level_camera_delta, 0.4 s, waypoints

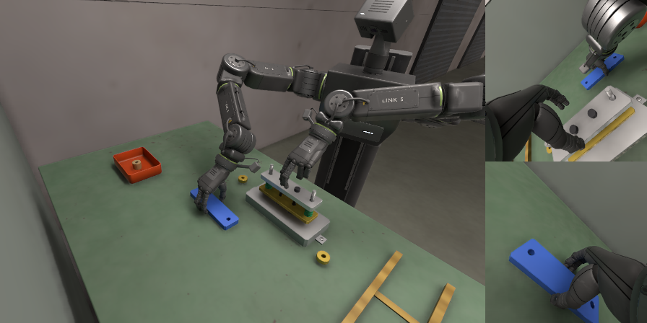R -52 505 546, 0 100 1, -76 1 -65, 44, tips 13 11 105, 20 67 105, 5 67 105, -8 34 53, -18 33 49. L 159 384 529, 0 100 2, 77 -1 64, 60, tips 13 -3 105, 20 -75 106, 6 -75 106, -8 -34 51, -18 -33 46. Camera 1368, 4 54 84, 100 -7 0

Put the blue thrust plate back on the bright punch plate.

R500500500500500500485t503535489i499482496m500480494r500500497l500500497 L538485417500522500499t500500500i500500500m500500500r500501504l501501502
